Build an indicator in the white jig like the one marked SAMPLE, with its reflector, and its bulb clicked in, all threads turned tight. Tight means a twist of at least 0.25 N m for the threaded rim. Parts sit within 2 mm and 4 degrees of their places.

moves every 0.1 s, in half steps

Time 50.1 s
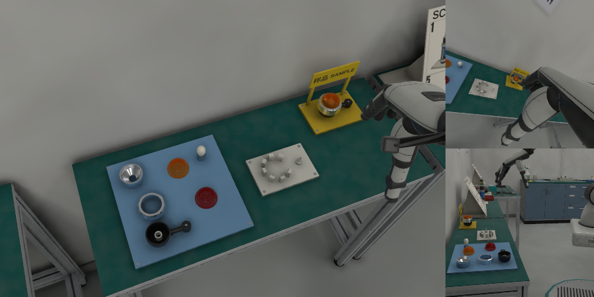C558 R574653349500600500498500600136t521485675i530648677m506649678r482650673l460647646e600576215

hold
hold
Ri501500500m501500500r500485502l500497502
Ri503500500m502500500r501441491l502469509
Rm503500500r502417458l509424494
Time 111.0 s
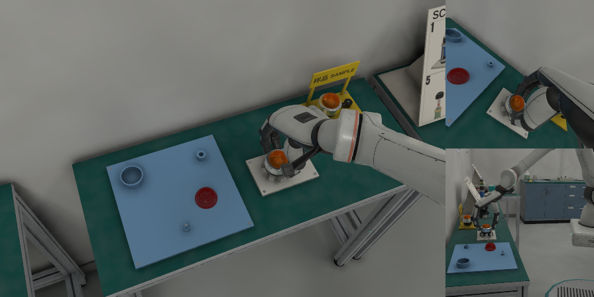C558 R539706375499600500459500591050t521531676i535603678m509601677r485561579l469560572e585583267

R502504496500522498500
R502504496500522498500
R502502496500522498500t503515497
R500502496500524498500
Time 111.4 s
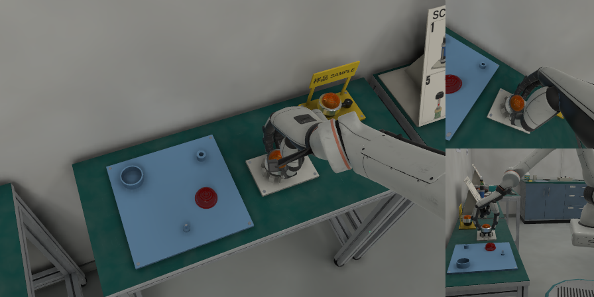C558 R539706375500600500475500597050t521531676i535603678m509601677r485561579l469560572e583582265

R500504496500528500500
R502504496500532500500
R500504494500540498500
R500504496500554498500
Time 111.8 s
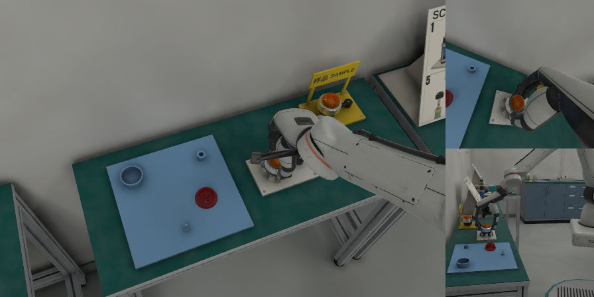C558 R539706375499600500500500600050t521531676i535603678m509601677r485561579l469560572e581583265

R500502496500566498500
R498502496500578498500
R498504496498588498500
R498504496498594498500
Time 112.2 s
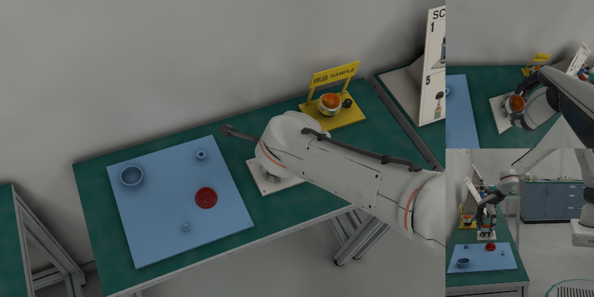C558 R539706375499600501546500589050t521531676i535603678m509601677r485561579l469560572e573587269

R498504498498596496500t504515497i498491498
R498504498498598498500
R498504498498598498500
R500504498496596500500
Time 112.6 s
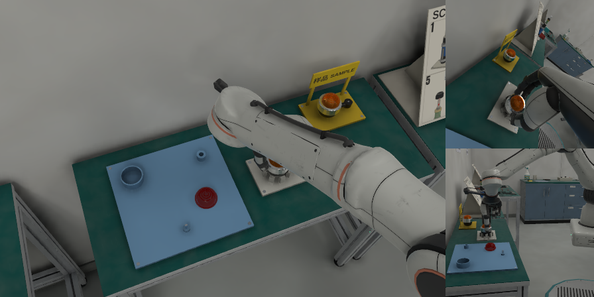C558 R538706375500600502596500527050t522530676i534603678m509601677r485561579l469560572e561599282

R500504500496596500500
R500504500498594500500
R500504500498594500500
R500504500498574502500
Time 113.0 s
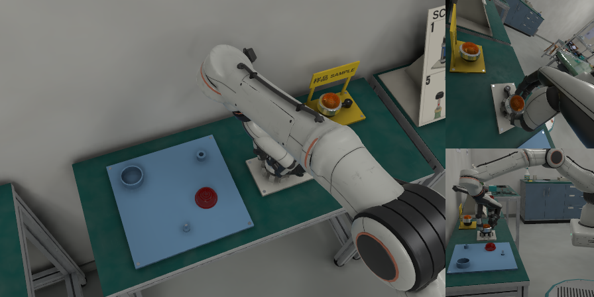C558 R538706375501600501590500457050t522530676i534603678m509600677r485561579l469560572e557619297

R500504500498538502500
hold
hold
R502502498t501512498i499493499m500496499
R504500498t500505500i500497500m500498500
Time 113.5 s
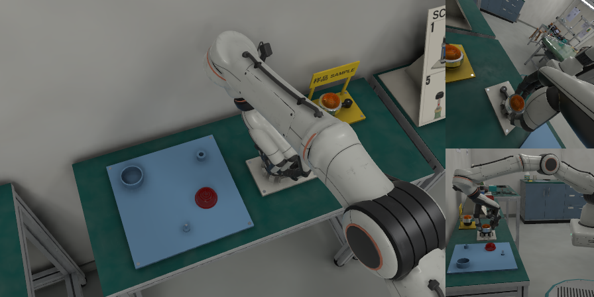C558 R538706375500600500582500443050t522530676i534603678m509601677r485561579l469560572e557624300

Rt500499500i500501500m500501500
R502500498500492502500t500499500i500501500m500501500
R502500498500462500500t500499500i500502500m500502500
R502498498500428500500t500498500i500502500m500502500
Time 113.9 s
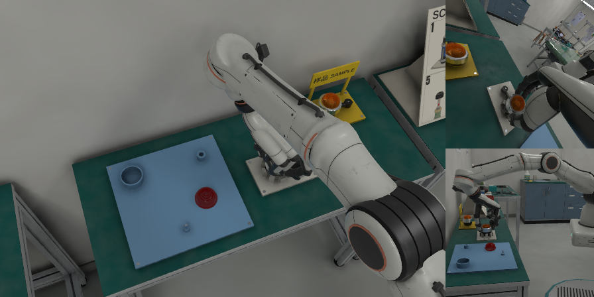C558 R538706375500600500588500453054t522528676i534605678m509602677r485561579l469560572e557621298

R502496496502410500500t500496500i500504500m500506500r500499501l500499501
R502496496502406500500t500496500m500507500r500498506l501497504
R502496496502404500500m500504500r500498505l502496506
R502496496502404500500r500498509l501499506
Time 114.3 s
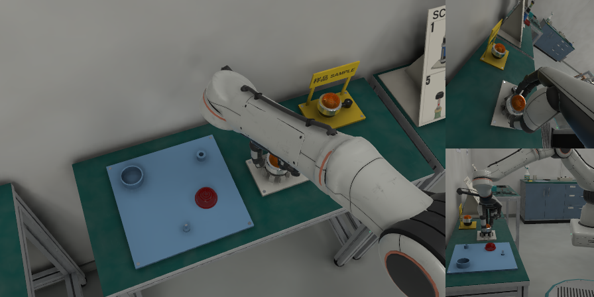C558 R538707375500600500599500511063t522524676i534609678m508609677r486559583l469557575e560602284

R502494496502404500500l500499504
R502494496502406500500r500499507
R504494496502404500500r500500503l501500502
R504496498502406502500r500500503l501500502
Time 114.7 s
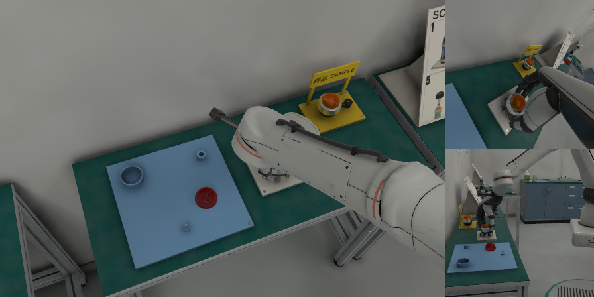C558 R539706375501600499560500580064t522524676i534609678m509609677r486557592l469556581e570588271

R504496498502414502500l501500502
R504496498504426502500l500500503
R502496498502434502500
R504494498502448502500
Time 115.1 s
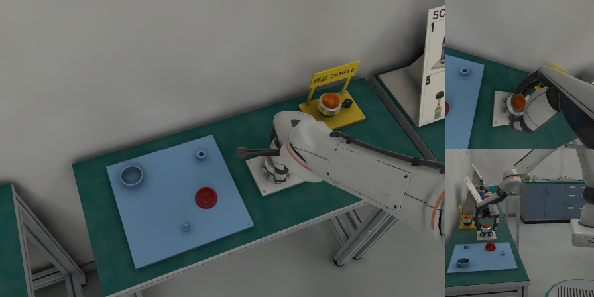C558 R538707375501600499505501600064t522524676i534609678m509609677r486557594l469556584e579583266

R506494500502458504500l501500501
R504496500502466504500
R504496502502472502500
R504496502500476502500
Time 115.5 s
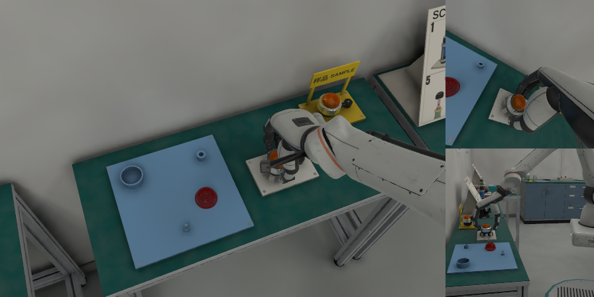C558 R539706375501600500477500597064t522524676i534609678m509609677r486557594l470556585e583582265

R504496502500478502500
R502496500500478502500
R502498498500478502500
R502498500500478500500
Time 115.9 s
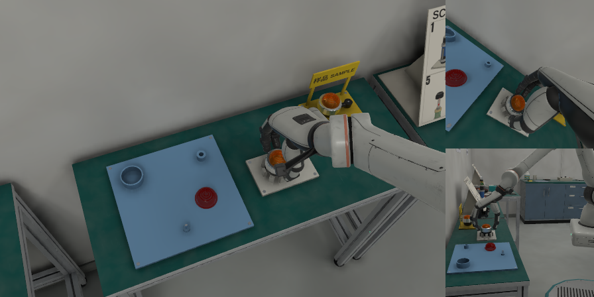C558 R539706375500600500461500592064t522524676i534609678m509609677r486557594l470556585e584583266

R502498500500476500500
R502498498500474502500
R502498500500470502500
R500496500500462502500
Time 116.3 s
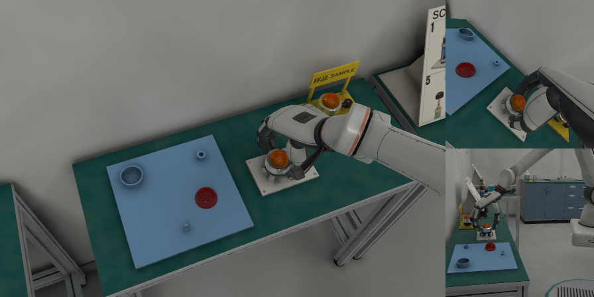C558 R539706376501600501443500582064t522524676i534609678m509609677r486557594l470556585e586584269

R500496500500454502500
R500498500500442502500
R502498500498430502500
R502498500498418502500
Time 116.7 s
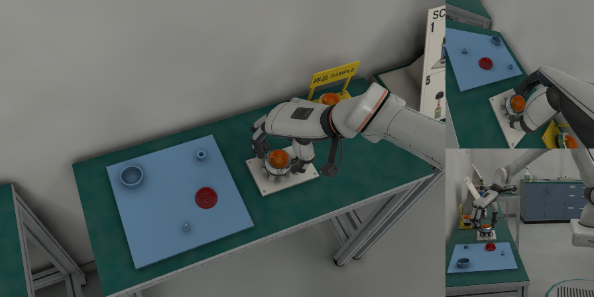C558 R539706376501600501414500551064t522524676i534609678m509609677r486557594l470556585e587588277

R500500500498412502500
R502500500498408500500t500506500i500494500m500495500
R502500498496406500500t500511500i500489500m500490500
R502502498496426500500t500503500i500498500m500499500l500500499
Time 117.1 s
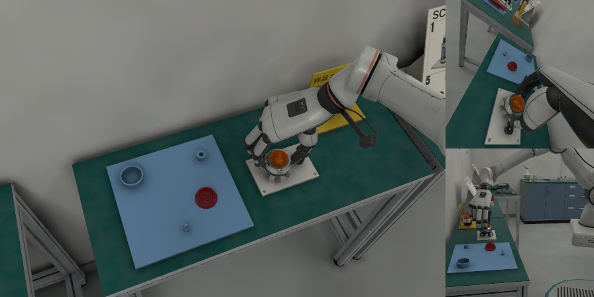C558 R538706376500600502401500484054t522528677i534604678m509604677r486557594l470556585e586600292

R502504498496462500500t500507499i499498499m500499499r500500497l500500497
Rt500512498i499495499m500498499r500500496l501500496
Rt500513498i499493499r500500496l501501496
R502500496498518498500t500513498i499491499m500495500r500500496l501501496
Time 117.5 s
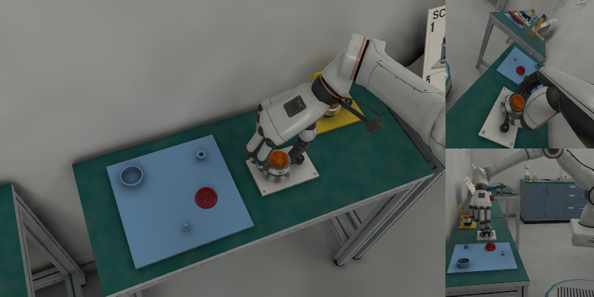C558 R538706376500600501405500468051t522531676i534604678m508602677r486557590l470556581e585604297

R502502496498556500500t501513498i499490498m500495499r500500496l501501497
R504502496500584500500t502514498i499490498m500495499r500501496l501501497
R506502496500594500500t503514498r500501496l500501497
R504502496502592500500r500501496l500501497
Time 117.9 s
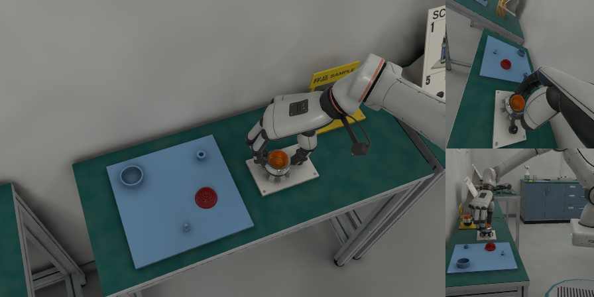C558 R539706376500600499402500520050t520531676i534603678m509601677r486558585l470558576e587594285

R504502494502588500500
R503502492504580500500t504515497r500501497l500501497
R503502492504566498500
R503502492502554498500r499502498
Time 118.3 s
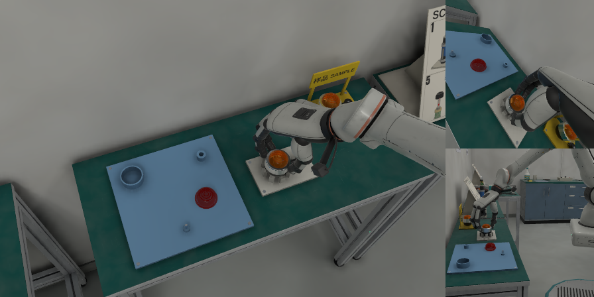C558 R539706376500600500430500572050t520531676i534603678m508601677r486559581l469559573e587585272

R500502494502544498500
R500502494502536498500
R500502496500530498500t504514498r500502499
R500502496500526498500
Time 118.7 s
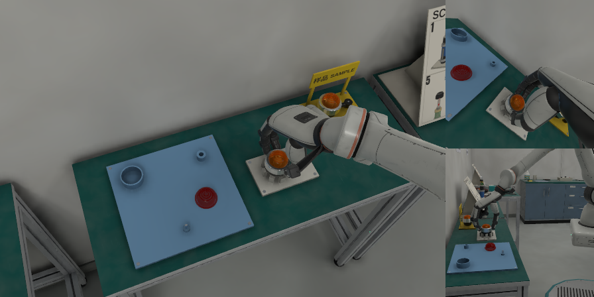C558 R539706376500600500454500589050t521531676i534603678m508601677r486560580l469559573e585583268

R500502496502522498500
R500502496502522500500
R500502496500522500500
R498502496500522498500
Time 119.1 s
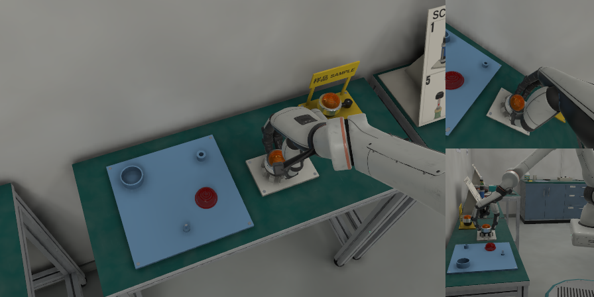C558 R539706376499600500469500595050t521531676i534603678m508601677r486561580l469559572e584583266

R498502496500522498500
R500502496500526500500
R500502496500530500500
R498502496500536498500
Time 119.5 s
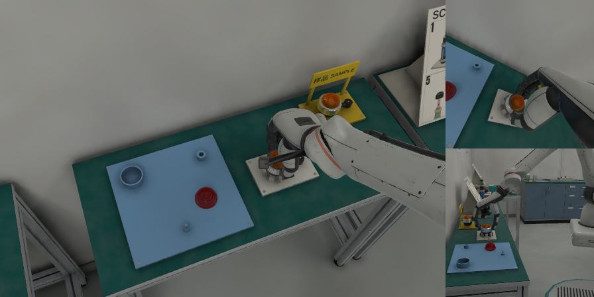C558 R539706375499600500488500599050t521531676i534603678m508601677r486561580l469559572e582583265

R498504496500548498500
R498502496500560498500
R498502496500572498500
R498504498500584498500
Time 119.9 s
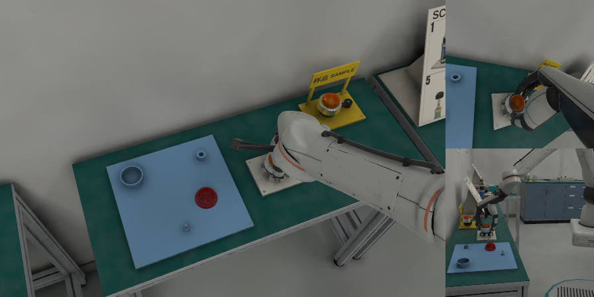C558 R539706375499600500532500595050t521531676i534603678m508601677r486561580l469559572e576584267

R498504498500592498500t505514498
R498504498500594498500
R498504498498596498500
R498504500498594498500
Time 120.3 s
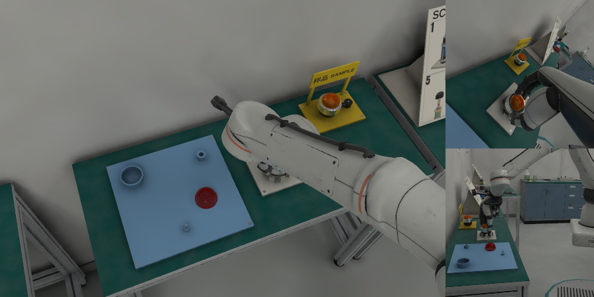C558 R539706374499600501586500551050t521531676i534603678m508600677r486561580l469559572e565594277

R498504500498596498500
R500504500498596500500
R502504502498598500500
R502504502498596500500
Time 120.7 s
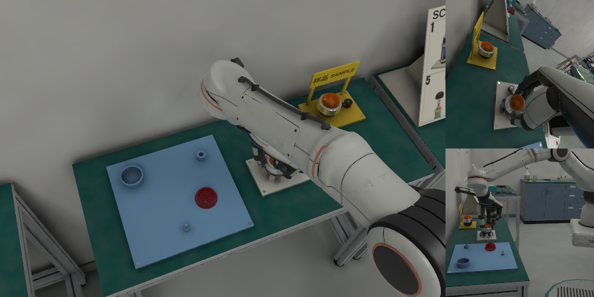C558 R538706374500600501598500481050t522530677i534603678m508600677r486561580l469559572e558611292

R502504502498588500500
R502504500498552500500
hold
hold
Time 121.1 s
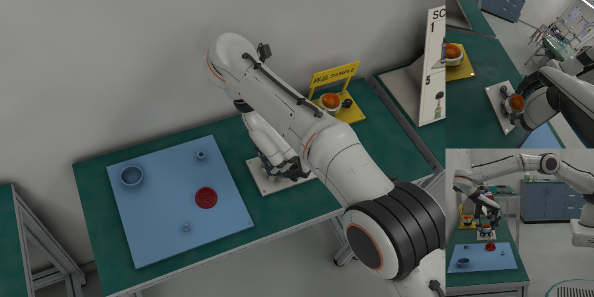C558 R537706374500600500582500443050t522531677i534603678m508600677r486561580l469559572e557624300

hold
R504502498500500500500t503511498i499494499m500497499
Rt501503500i500498500m500499500
R506500500t500499500i500501500m500501500
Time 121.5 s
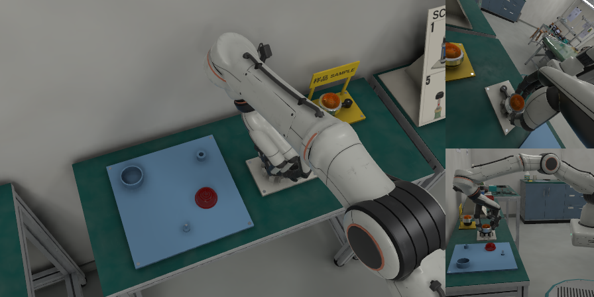C558 R538706374500600500582500443051t522530677i534604678m508600677r486561580l469559572e557623300

R506500500500494500500t500499500i500501500m500502500
R504500498500460500500t500498500i500502500m500502500
R502496496500424500500t500498500i500503500m500503500
R502492496502410500500t500495500i500504500m500505500r500499502l500499502
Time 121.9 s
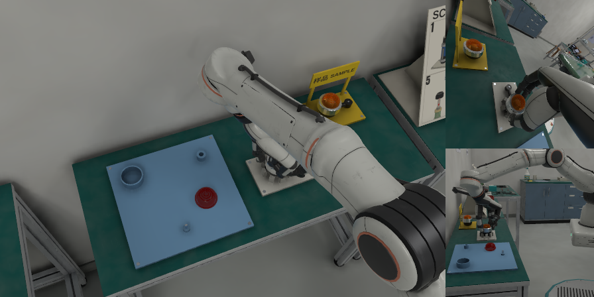C558 R538707374499600499598500478057t522527677i534607678m508604677r486561580l469559572e557615295

R504494498502406500500t500496500m500505501r500497505l500498505
R504494498502406498500m500504501r500495506l500498504
R502494496504404498500r500498508l501498507
R502494496504406500500l501500505
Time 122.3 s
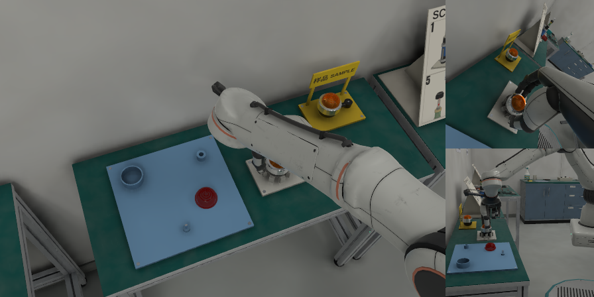C558 R538707375500600500588500548064t522524677i534609678m508609678r486557588l469556580e563597280

R502494498502404500500r500501505l501500504
R504494500502406500500r500500503l501500502
R504494498502406502500r500500503l500500502
R504494496502414502500l500500502
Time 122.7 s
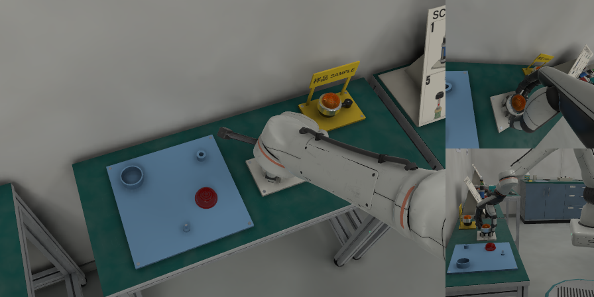C558 R539707375501600499535501593064t522524677i534609678m508609678r486558593l469556583e574586269

R504494498504428502500r500500501l500499502
R502496500502436504500l501499501
R504496500500448504500
R504494502502458502500
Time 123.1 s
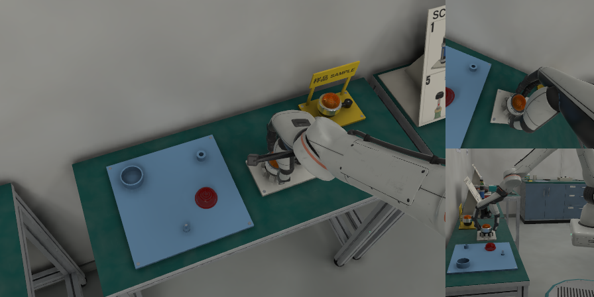C558 R539707375501600499491501600064t522524677i534609678m508609678r486557594l470555584e581583265

R504494502502466502500
R504496500502472502500
R504496500502476502500
R504496500500478502500
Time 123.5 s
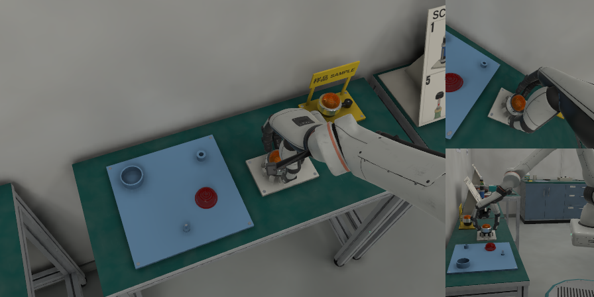C558 R539706375501600500470500595064t522524677i534609678m508609678r486557594l470555584e583582266

R504496502500480502500
R502498500500480502500
R502498498500478502500
R500498498500476502500
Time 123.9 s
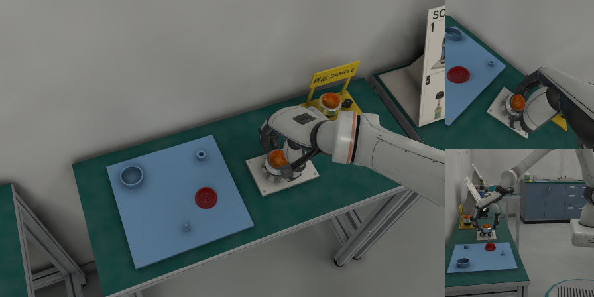C558 R539706375500600500455500589064t522524677i534609678m508609678r486557594l470555584e585583267

R500498500500472500500
R502498500500468500500
R502496500500460502500
R502496500500452502500
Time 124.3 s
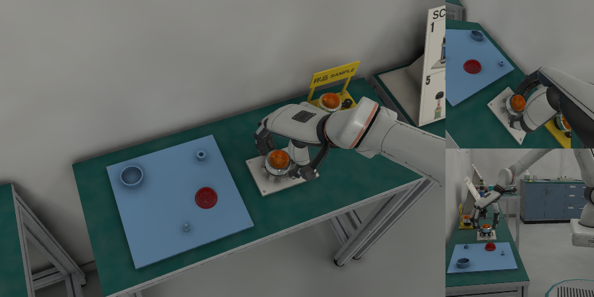C558 R539706376501600501432500574064t522524677i534609678m508609678r486557594l470555584e586584270

R500498502500442502500
R500498500500430502500
R500498500498418502500
R500498500498410502500t500501500m501499500
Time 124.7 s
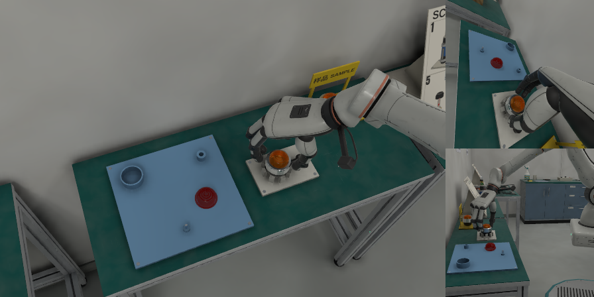C558 R538706376501600502403500526064t522524677i534609678m508609678r486557594l470555584e587590280

R502500500496408500500t500507500i500494500m501494500
R502500498496408500500t500511500i500489500m500490500
R502502498496430500500t500505499i500498500m500498499
R504502498496466500500t500509498i499497499m500497498r500500496l500501497
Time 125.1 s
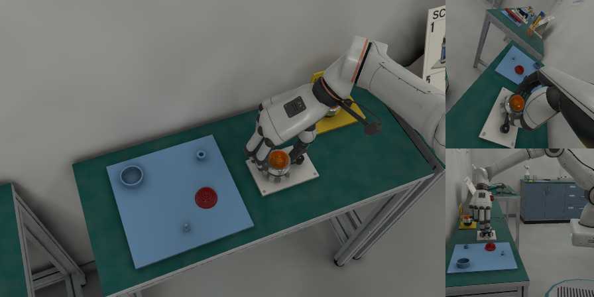C558 R538706376499600502405500469053t522529677i534605678m509603677r486557593l470555584e585603295

R504502498t500515497i499494498m500496498l501500496
Rt500513498r500500496l501501496
R502502496498522498500t500513498i499492499m500494499r500500496l501501496
R502502496498560500500i499491499r500500496
